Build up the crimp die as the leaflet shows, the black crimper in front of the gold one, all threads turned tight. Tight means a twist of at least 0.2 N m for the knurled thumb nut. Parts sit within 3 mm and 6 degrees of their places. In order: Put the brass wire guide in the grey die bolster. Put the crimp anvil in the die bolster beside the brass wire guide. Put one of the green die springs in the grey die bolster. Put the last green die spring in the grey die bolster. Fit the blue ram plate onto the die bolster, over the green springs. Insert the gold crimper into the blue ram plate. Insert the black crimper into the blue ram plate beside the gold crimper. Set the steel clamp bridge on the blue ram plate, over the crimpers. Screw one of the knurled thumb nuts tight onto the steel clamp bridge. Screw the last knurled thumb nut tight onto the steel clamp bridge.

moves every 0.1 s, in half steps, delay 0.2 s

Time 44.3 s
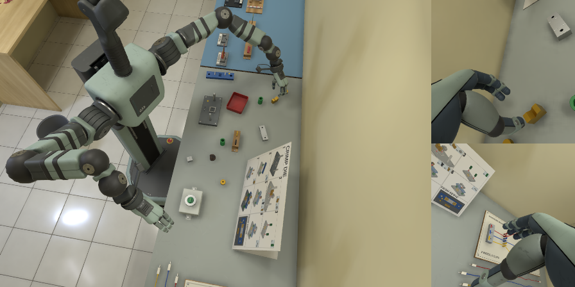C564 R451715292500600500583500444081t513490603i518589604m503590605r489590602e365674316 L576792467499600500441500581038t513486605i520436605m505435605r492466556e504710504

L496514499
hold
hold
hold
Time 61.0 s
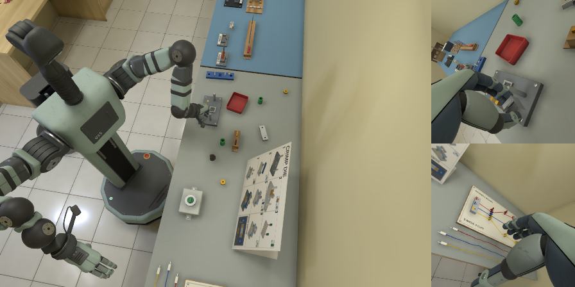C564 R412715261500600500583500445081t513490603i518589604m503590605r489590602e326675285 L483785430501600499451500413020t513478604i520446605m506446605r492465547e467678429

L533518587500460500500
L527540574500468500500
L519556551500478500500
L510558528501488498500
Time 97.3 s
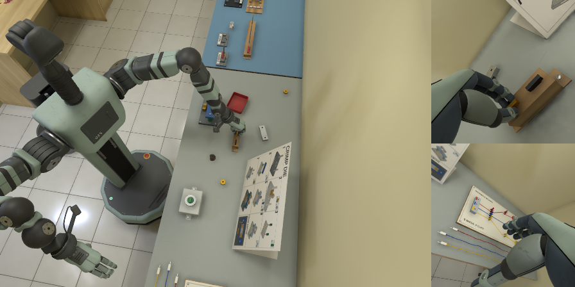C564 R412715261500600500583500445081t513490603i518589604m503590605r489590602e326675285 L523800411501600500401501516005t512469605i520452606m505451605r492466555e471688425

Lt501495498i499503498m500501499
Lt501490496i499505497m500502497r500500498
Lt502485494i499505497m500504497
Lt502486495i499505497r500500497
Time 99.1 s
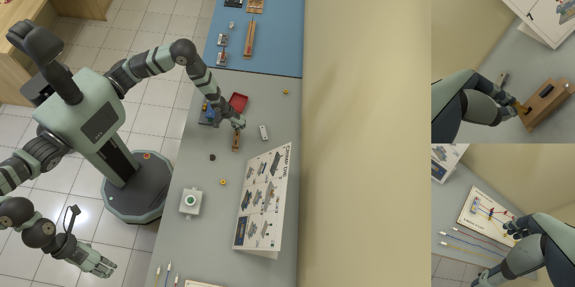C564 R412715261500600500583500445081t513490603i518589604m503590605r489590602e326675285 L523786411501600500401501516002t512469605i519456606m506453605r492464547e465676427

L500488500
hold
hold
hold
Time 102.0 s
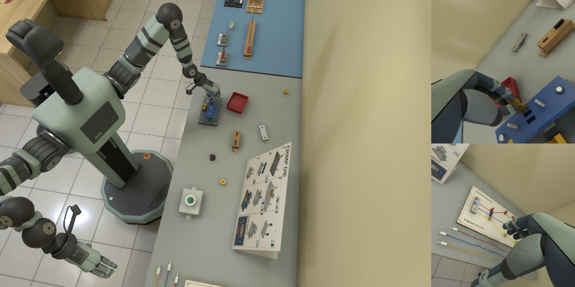C564 R412715261500600500583500445081t513490603i518589604m503590605r489590602e326675285 L493782451506600495401507512002t514467604i521454606m506453605r492463547e455669459

L497500498504500501500
L497500498509500501500
L497500498513502499500
L497502498514502500500
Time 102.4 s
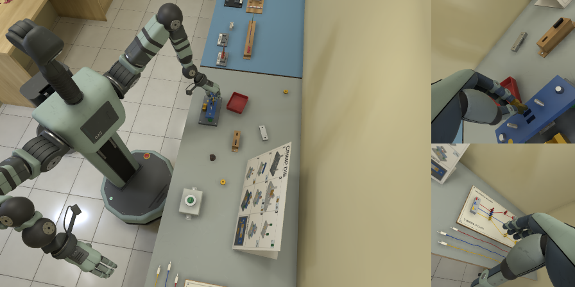C564 R412715261500600500583500445081t513490603i518589604m503590605r489590602e326675285 L493782451506600498401506512002t513467605i520453606m506453605r492463547e455669457

L496502499513502499500
L497500498510500499500
hold
hold
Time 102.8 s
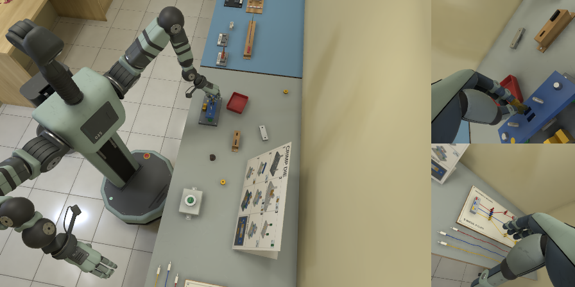C564 R412715261500600500583500445081t513490603i518589604m503590605r489590602e326675285 L493783451506600507401505514002t513467605i520453606m506453605r492463547e457668452

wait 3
L499502502497500501500
L498504503494500501500
L499506504
L502508504
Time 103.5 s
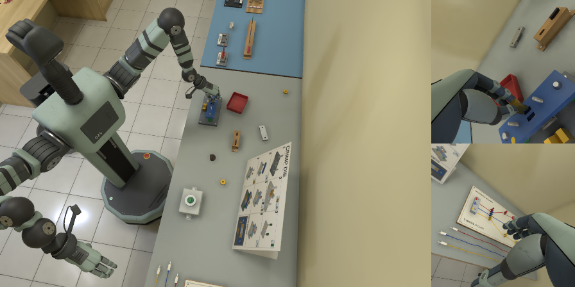C564 R412715261500600500583500445081t513490603i518589604m503590605r489590602e326675285 L493783450506600507401505513002t513467605i520453606m506453605r492463547e457669452

L499508502
L497506501
hold
hold
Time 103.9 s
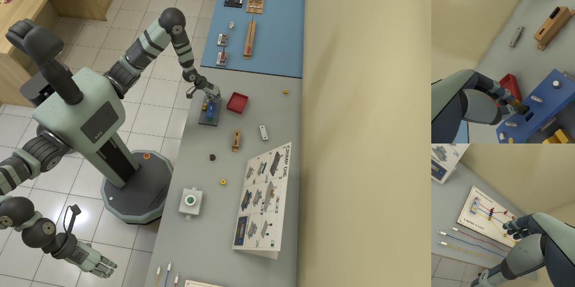C564 R412715261500600500583500445081t513490603i518589604m503590605r489590602e326675285 L493785451506600505401505513002t513467605i520454606m506453605r492463547e458670454

L498504503
hold
hold
L498496503
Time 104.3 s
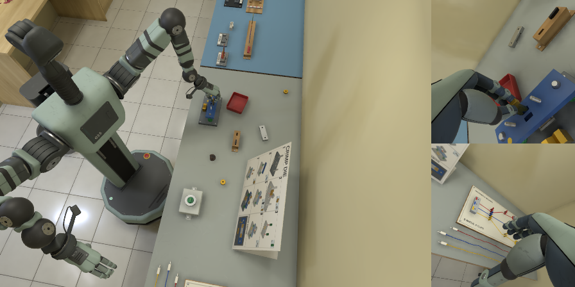C564 R412715261500600500583500445081t513490603i518589604m503590605r489590602e326675285 L493785451506600505401505513002t513467605i520454606m506453605r492463547e458670454

L498488503
hold
L497494501
hold
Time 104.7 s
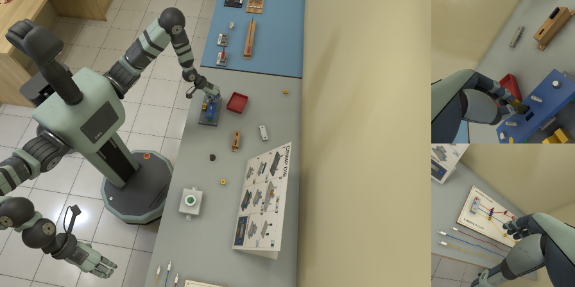C564 R412715261500600500583500445081t513490603i518589604m503590605r489590602e326675285 L493783451506600505401505513002t513467605i520454606m506453605r492463547e457669453

hold
L497500501498500499500
L498502499497502498500
L499506502
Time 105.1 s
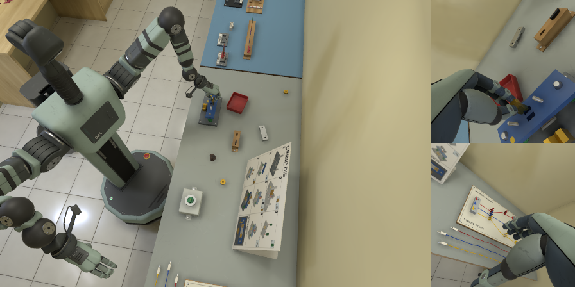C564 R412715261500600500583500445081t513490603i518589604m503590605r489590602e326675285 L493783451506600505401505513002t513467605i520454606m506453605r492463547e457669453

L501508503
L499508502
L497506501
hold
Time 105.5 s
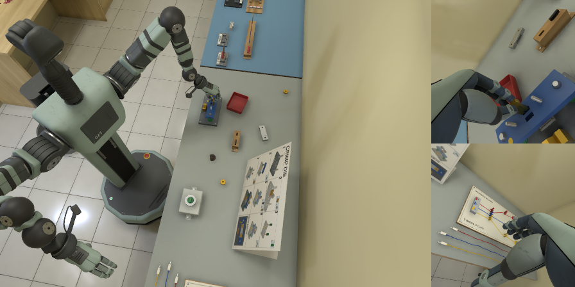C564 R412715261500600500583500445081t513490603i518589604m503590605r489590602e326675285 L493785451507600504401506514002t513467605i520454606m506453605r492463547e457670455

hold
hold
L497508501
L497516501
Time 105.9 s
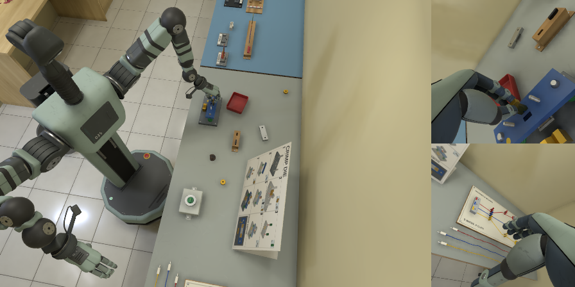C564 R412715261500600500583500445081t513490603i518589604m503590605r489590602e326675285 L493785451507600504401506514002t513467605i520454606m506453605r492463547e458671456

L499522502
L500522500
L499520502
L499514502t501489496i499507497
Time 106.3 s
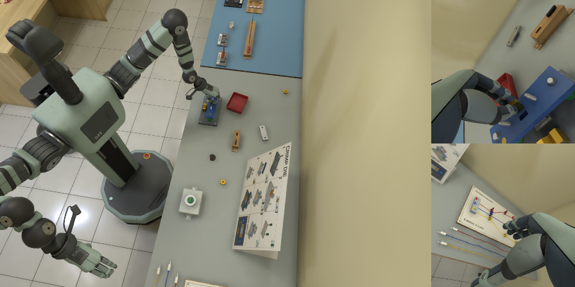C564 R412715261500600500583500445081t513490603i518589604m503590605r489590602e326675285 L493789451507600504401506514002t513467605i520454606m506453605r492463547e460675457

L497506501
L497502501
hold
hold
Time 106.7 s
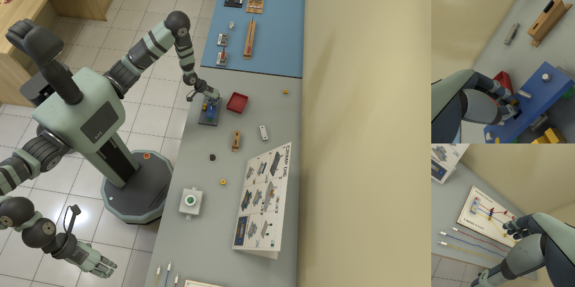C564 R412715261500600500583500445081t513490603i518589604m503590605r489590602e326675285 L493791451507600504401506514002t513468605i520454606m506453605r492463547e461677458

Lt500491497i499505499m499503499
L497500501t500497499i500502499m500501499
Lt500501500i500499500m500499500
L499498502
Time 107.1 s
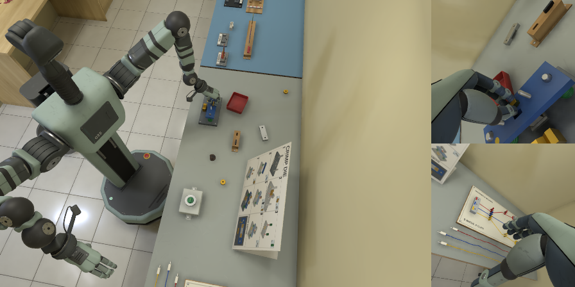C564 R412715261500600500583500445081t513490603i518589604m503590605r489590602e326675285 L493791451507600504401506514002t512468605i521454606m505453605r492463547e461677458

Lt500501500i500499500m500499500
L497492501i500499500m500499500
L497472501t500503500i500497500m500497500
L499454502t500505500i500494500m500495500r500501502
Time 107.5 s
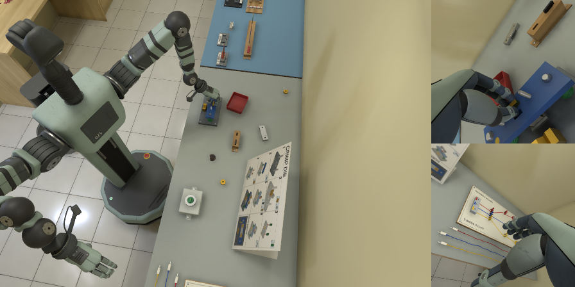C564 R412715261500600500583500445081t513490603i518589604m503590605r489590602e326675285 L493791451507600504401506514006t512470605i521452606m506451605r492463547e461676458

L497452501i499495500m500496500r500502505
L497464501t500502500m500498500r500502505
L497482501r500502505
L499494502r500501504
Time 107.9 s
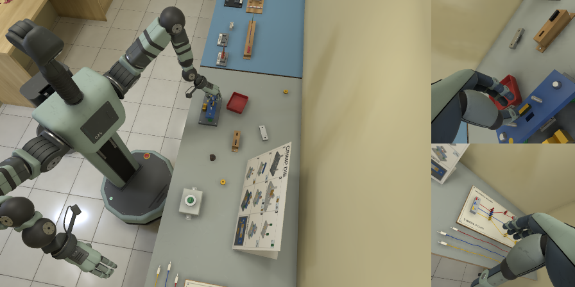C564 R412715261500600500583500445081t513490603i518589604m503590605r489590602e326675285 L493782451507600504401506514015t512474605i520447606m506447605r492465551e456668454

hold
Lr500500502
hold
Lt500504500i500495501m499503498
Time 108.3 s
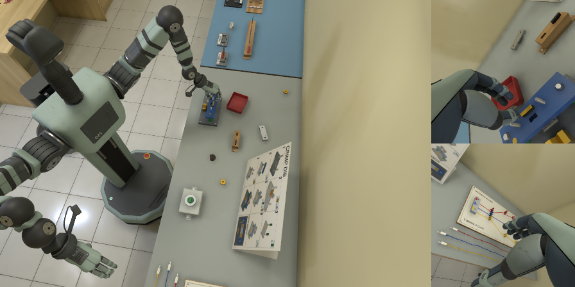C564 R412715261500600500583500445081t513490603i518589604m503590605r489590602e326675285 L493782451507600504401506514015t512474605i520447606m506447605r492466555e456668453

Lt500515502i499483502m499513488
Lt500527500i498472500m499517473
Lt500531498i495471497m500513464
Lt500523497i495480496m501504471
Li495491497
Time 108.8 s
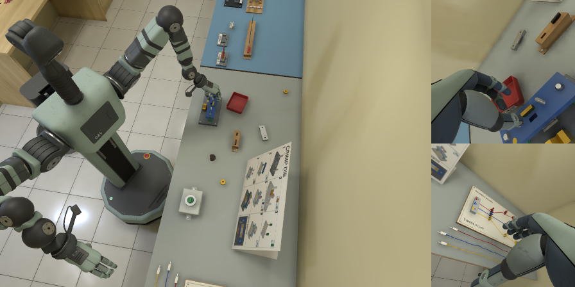C564 R412715261500600500583500445081t513490603i518589604m503590605r489590602e326675285 L493782451507600504401506514036t512492606i518425607m504463585r492466555e456668453

Li497497499
Lm500500498
Lm500500499
L501498496500504500500t501499501i500507502
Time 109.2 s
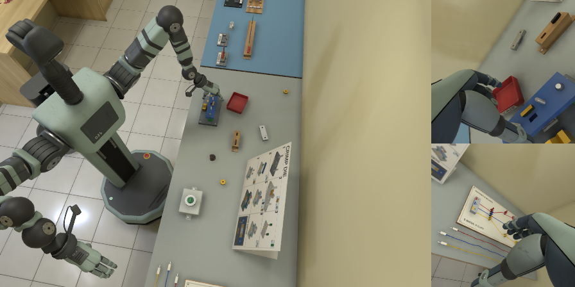C564 R412715261500600500583500445081t513490603i518589604m503590605r489590602e326675285 L493782451507600504401506514060t512510603i513411604m505464563r492466555e456668453

L508498481499516497500t500495501i500511502
L517498463500534493500t500492501i500511501
L530506441501554488500t500489501i500509500
L540514423503572485500t500491500i500509499
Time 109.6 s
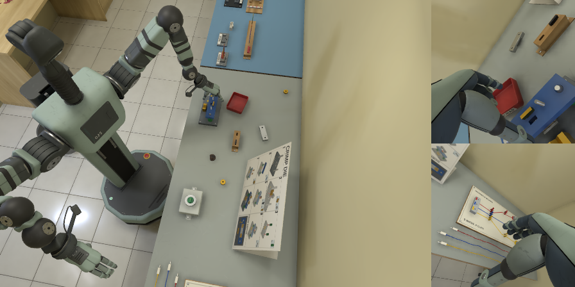C564 R412715261500600500583500445081t513490603i518589604m503590605r489590602e326675285 L494781448508600503403507522054t512508604i513420606m505464562r492466555e456669455

L545522412508582481500t500494499i500510500
L548524407510584478500t500495499i500510500
L549524405513586477500t500493499i500505500
L547524409515582478500t500490500i500504500
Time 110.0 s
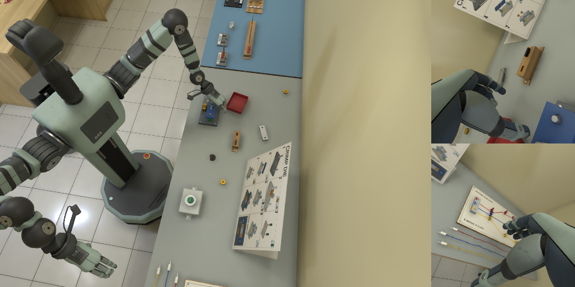C564 R412715261500600500583500445081t513490603i518589604m503590605r489590602e326675285 L503785431520598500428515568037t513497605i513431605m505464562r492466555e462678456

L542524413516576480500t500494500i500501500
L538522422518568481500i500507499m500500499r500500499
L534520431518562481500i500501500m500499500r500499500
L529518440516552484500t500497500m500499500r500500501
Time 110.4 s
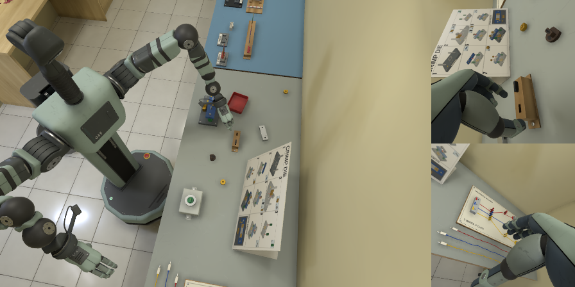C564 R412715261500600500583500445081t513490603i518589604m503590605r489590602e326675285 L514790412534594496480512597026t513488605i513436605m505464562r492466555e470687445

L520512456512536489500i500501500m500500501r500500501
L513506473508524491500t500499500i500499500
L505502489t500498500
Li500499500
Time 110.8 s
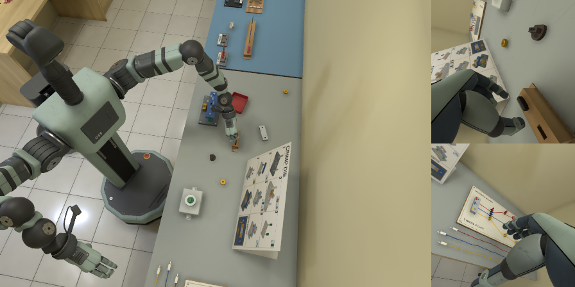C564 R412715261500600500583500445081t513490603i518589604m503590605r489590602e326675285 L520794400541591493514501599023t513486605i513438605m505463563r492466556e473692436

L499498502500500500500
hold
hold
L498506503
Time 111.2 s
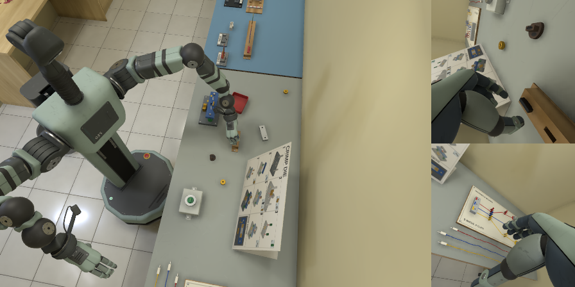C564 R412715261500600500583500445081t513490603i518589604m503590605r489590602e326675285 L520794399542590492517500598022t513485605i513437605m505463563r492466556e473693435

L498514503501498498500
L498520503
L497522501
L499518502
